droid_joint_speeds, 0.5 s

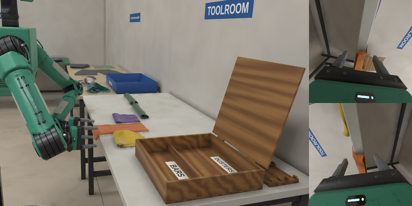R joints 29 38 -101 115 -65 -82 15, 417 -89 836, 98 19 -8, -8 -1 -100, 83. L joints 45 22 -120 111 -52 -101 20, 411 26 839, 98 -16 -9, 9 0 100, 80. Torso joints 703. Base. Camera 292 -1525 1378, 28 93 -24, 96 -28 4

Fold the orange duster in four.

[0.10, 0.01, 0.09, -0.02, 0.34, 0.17, -0.02, 0.25, 0.05, 0.04, 0.14, -0.04, 0.28, 0.23, 0.03, 0.27, 0.002, 0.000, 0.000, 0.000]
